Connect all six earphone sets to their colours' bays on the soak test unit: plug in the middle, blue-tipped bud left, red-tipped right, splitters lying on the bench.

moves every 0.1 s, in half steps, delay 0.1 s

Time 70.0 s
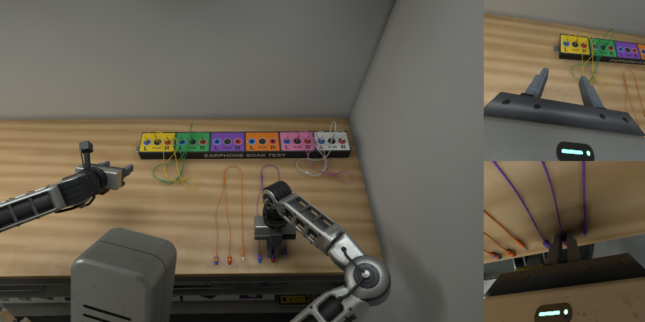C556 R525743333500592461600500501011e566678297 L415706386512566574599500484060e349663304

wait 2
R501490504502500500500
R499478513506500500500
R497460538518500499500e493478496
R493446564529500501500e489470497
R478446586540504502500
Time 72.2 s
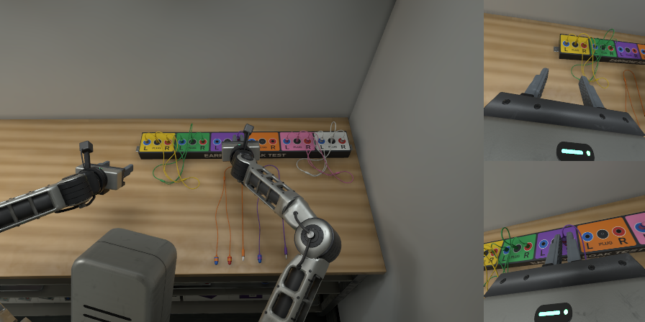C556 R500721425492547588600503507011e544677318 L415706386512566574599500484060e349663304

R501532527514498497500
R501522510e496518507
R500512502
hold
hold
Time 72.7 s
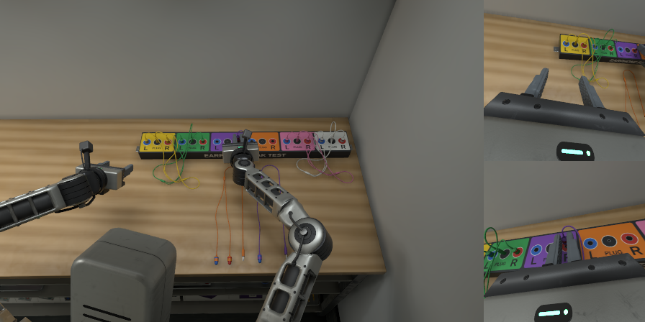C556 R500728430492539592600500509011e542686322 L415706386512566574599500484060e349663304

hold
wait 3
R502502500502500500500
R501506498506500500500
R500510498
R500512500
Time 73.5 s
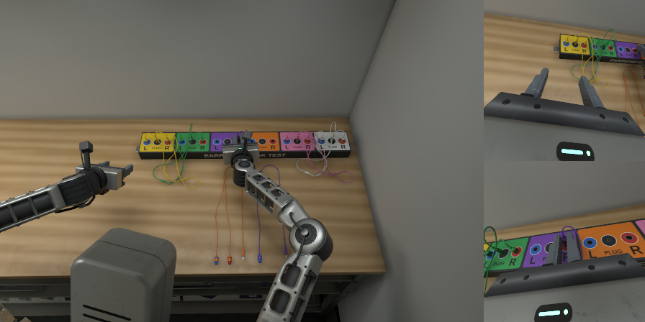C556 R500728430492537592600500509011e543688321 L415707386512566574599500484060e349663304

R500518500
R500524500
R500530500
R500532500
hold
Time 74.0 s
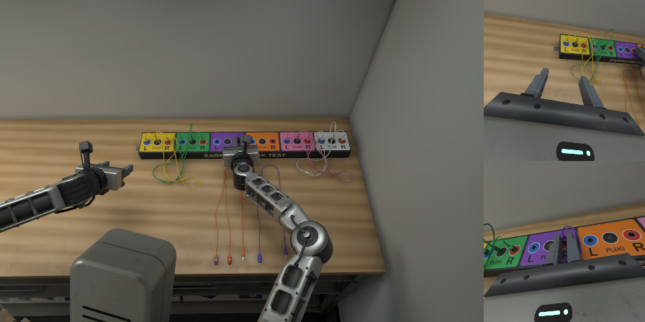C556 R500730430492535593600500509011e543691322 L415706385512566574599500484060e349663304

hold
R501510498
R501500498
R500498498
hold
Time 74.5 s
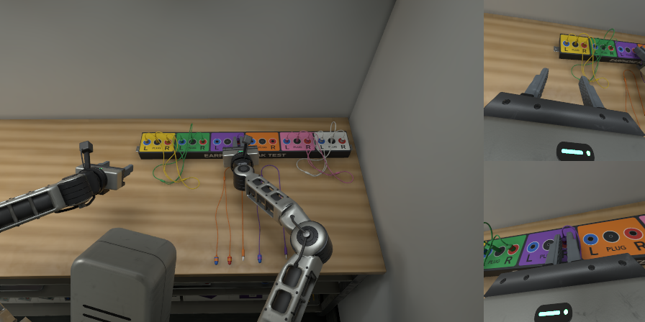C556 R500731430492536593600500509011e543691322 L415707386512566574599500484060e349663305

hold
hold
R501498498500500500510
hold
hold
hold
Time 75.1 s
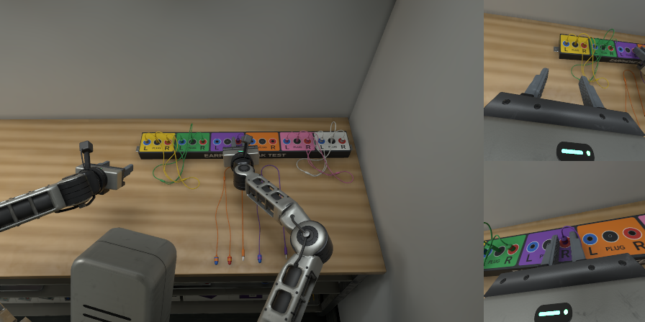C556 R500731430492537593600500509021e543691321 L415706386512566574599500484060e349663304

R499498496498500499500
R500494485496500499500e503478495
R503486464487500499500
R507478438477500498500
R513472412468502498500e535436458
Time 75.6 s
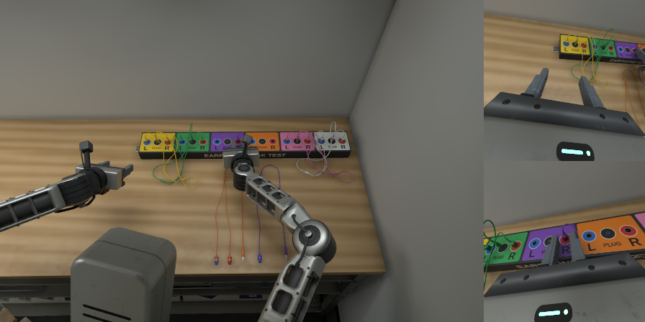C556 R500729426492541591600500509021e545685320 L415707386512566574599500484060e349663305

R516468393458502496500e540438446
R525476386451500496505
R535492386447500495500
R548508389443504494500
R553518392441504494500
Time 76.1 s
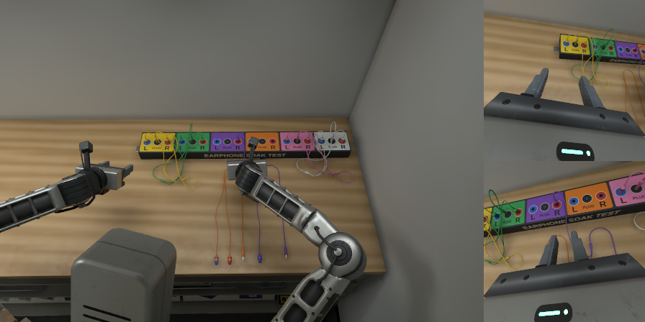C556 R506723398495572569600500507026e555671306 L415706386512566574599500484060e349664304

R557520393441504496500
R559520392442504498500e526498471
R559520392442504498500
R559518392441504496500
R558518395441504496500
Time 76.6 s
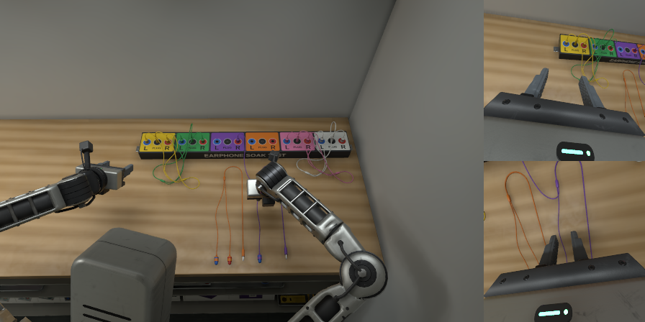C556 R521728368499597522600500503026e563670297 L415706386512566574599500484060e349663305

R554516396444504498500
R544520406450504498500
R531528420459502500500e512512489
R518530440469502500500
R507524463481502499500
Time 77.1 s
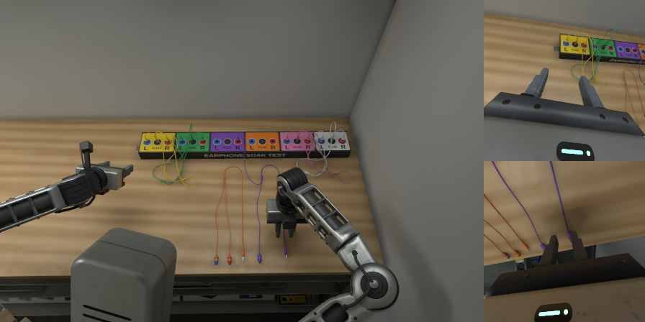C556 R534734342500597475600501500026e568674292 L415707386512566574599500484060e349663304

R501514481491500498500
R500506494
hold
hold
hold
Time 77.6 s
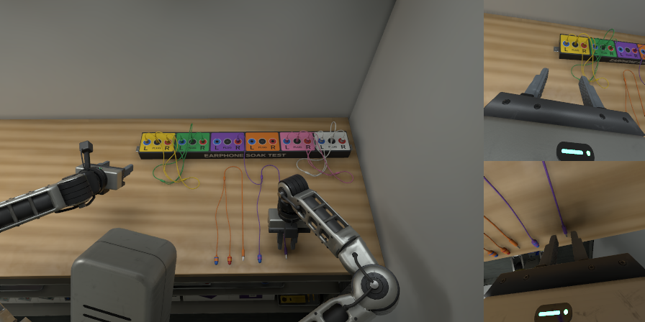C556 R535737337500594467600500500026e569676292 L415706386512566574599500484060e349663304

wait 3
R500508500496500501496
R502516500492498500500
R504522499492498500500
R502524500494498500500
R502520500
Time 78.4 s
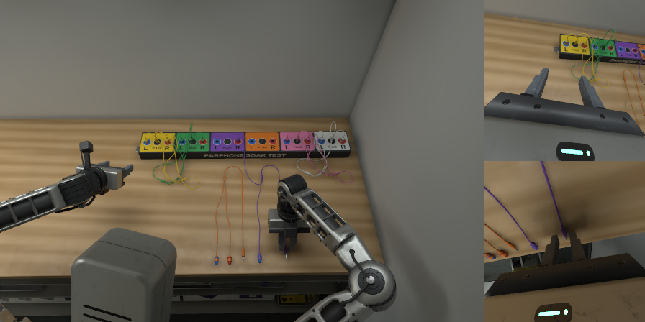C556 R535740336500593463600500501022e568677294 L415707386512566574599500484060e349663304

R500512500498500500500
hold
hold
R500500500500500500478
hold
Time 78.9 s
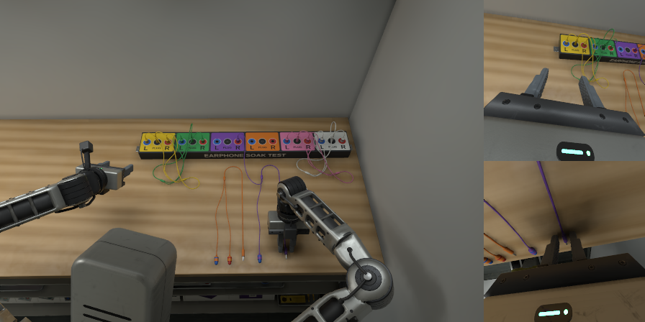C556 R535743336500592461600500501022e567678295 L415707386512566574599500484060e349663304

hold
hold
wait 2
R501492504502500500500
R499480513506500500500
R497460536516500500500
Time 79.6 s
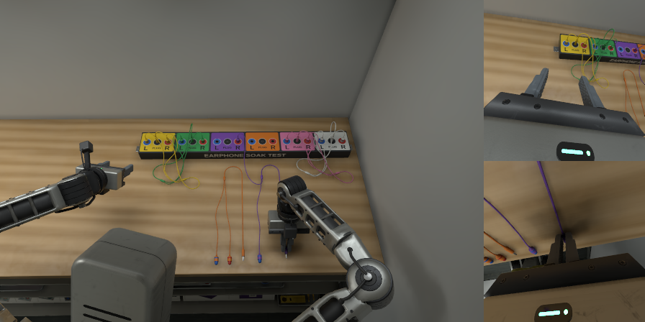C556 R535742337500592462600500501007e567677295 L415707386512566574599500484060e349663304

R492446560529500501500
R480446584539498500500
R465452598548496500500e478472512
R450466605552496501500e475474517
R438476606554496503500e474482521
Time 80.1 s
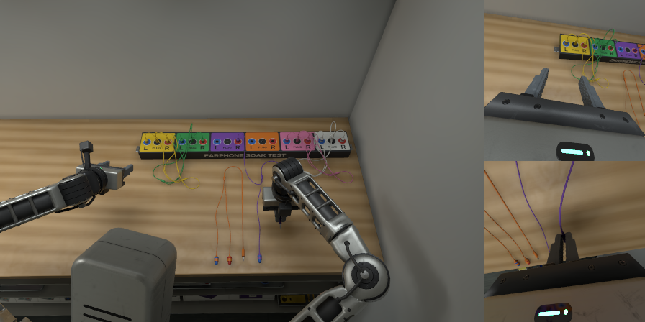C556 R530729358501600495600499503007e564672297 L415706386512566574599500484060e349663304

R432482608555496505500e475490523
R431480608555494505500
R431478608555494505500
R431476608555496505500
R432476606555496507500
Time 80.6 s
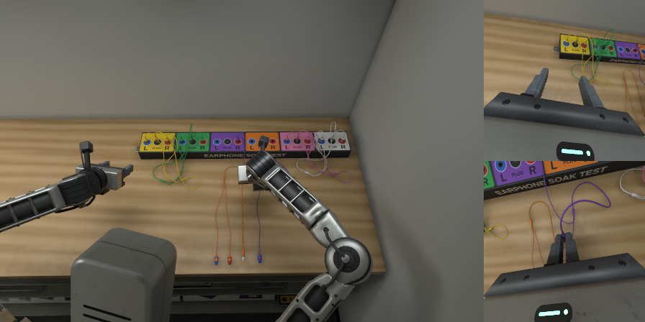C556 R511723388497590544600500507007e556669304 L415706386512566574599500484060e349663304

R432476604555494507500
R435480603553494507500e454506538
R441488602551496506500
R454504594547496507500
R469522582541498506500
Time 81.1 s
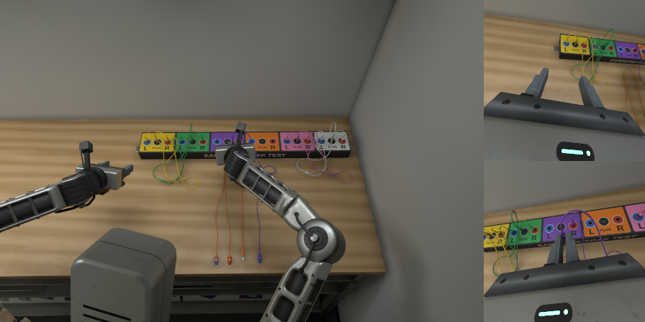C556 R494717416491558581599500512007e544671315 L415706386512566574599500484060e349663304

R483534564532498504500
R491538546521498503500
R498532525511500501500
R500522508504500501500
R498512500
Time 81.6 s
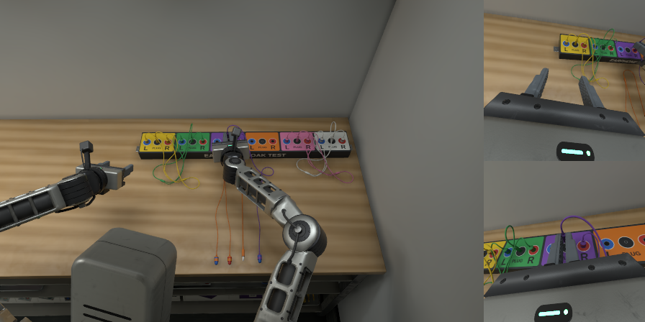C556 R491725430489540591599500513007e538684323 L415707386512566574599500484060e349663304

hold
hold
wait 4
R500504500
R500510500502500500500
R500516500
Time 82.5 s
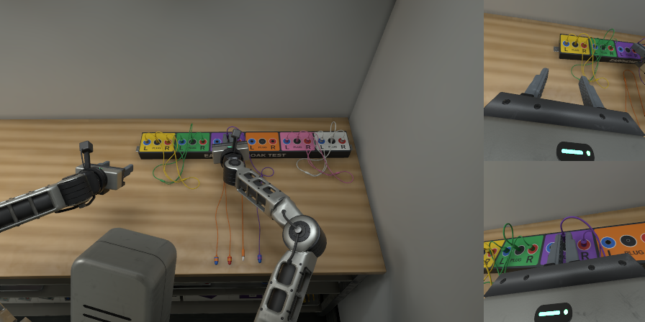C556 R491727429488539591599500513007e539686323 L415706386512566574599500484060e349663304

R500518500
R502524500e499510502
R502532500
R500534500
R500538500
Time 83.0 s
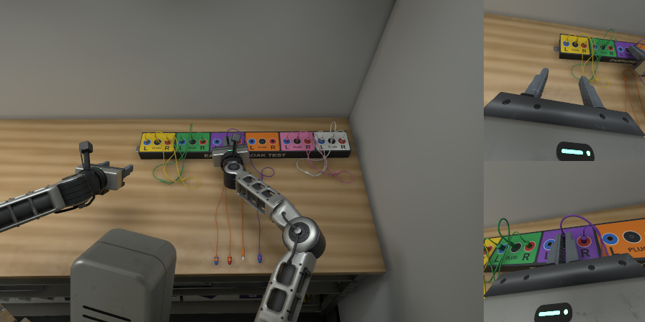C556 R491730429488537592599500513007e539689324 L415706385512566574599500484060e349663304

R502538500
R502526500
R502514500
R502502500
R500500500
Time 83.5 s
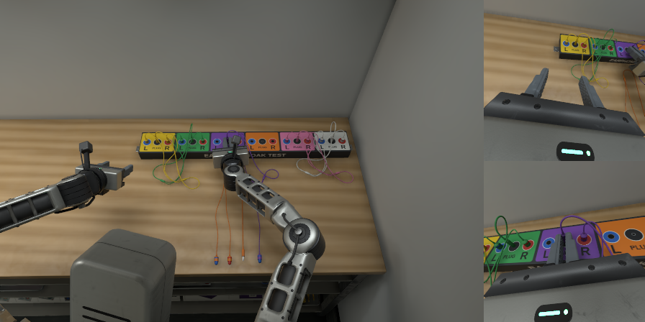C556 R491731429488537592599500513007e539691324 L415706386512566574599500484060e349663304

R500500500498502500500
hold
hold
R500500500500500500513
hold
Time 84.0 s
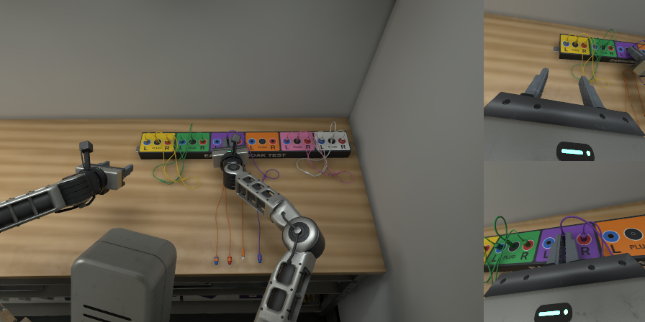C556 R491731429489539592599500512007e539690324 L415706386512566574599500484060e349663304

hold
hold
R501498498
R502496491498500499500
R503492479494500500500
